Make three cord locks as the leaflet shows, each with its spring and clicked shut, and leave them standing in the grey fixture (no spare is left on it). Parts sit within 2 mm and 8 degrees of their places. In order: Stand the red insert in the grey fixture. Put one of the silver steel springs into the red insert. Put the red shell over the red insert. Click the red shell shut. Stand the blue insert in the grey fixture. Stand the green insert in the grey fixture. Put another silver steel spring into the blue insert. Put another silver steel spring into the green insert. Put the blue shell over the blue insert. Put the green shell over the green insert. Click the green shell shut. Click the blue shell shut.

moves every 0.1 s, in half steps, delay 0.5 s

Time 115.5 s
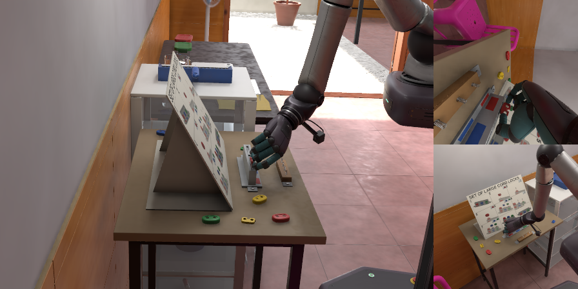C522 R528637560422562498505503400014t518526607i518566608m506544564r490542557l478541552e580515586

R507506501499500527500t500503498i500495498
R506504503500500520500t500504498r499501500
Rt501503498m500501499
Ri501494498r500501499l500501499
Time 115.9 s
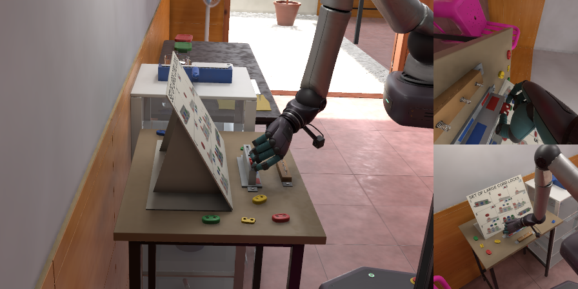C522 R528637560416555497505502400014t518526607i518566608m506544564r490542557l478541552e578519584

Rt501504498i501493497
Rt501505498i501492497m500500499
Rt501506497
Rt501503499i501496499
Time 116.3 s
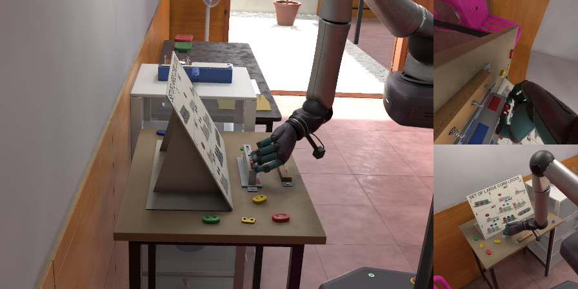C522 R528638560410543497504503400014t518526607i517566608m506544564r490542557l478541552e576524581

Rt500500499i500500499m500500501
Rt500498500i500502500
Rt499495500i499504500
Rt500496501
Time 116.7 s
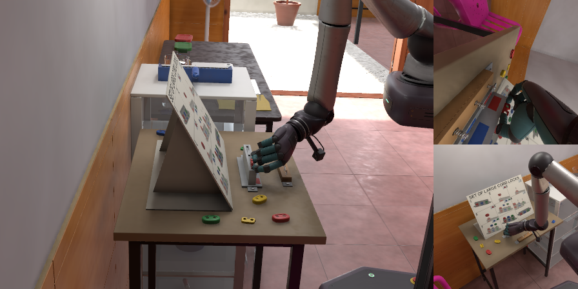C522 R528638560409542497504503400014t518527607i517566608m506545563r490543556l478542551e576525581

hold
Ri500502500
Rt501500500
R503498500
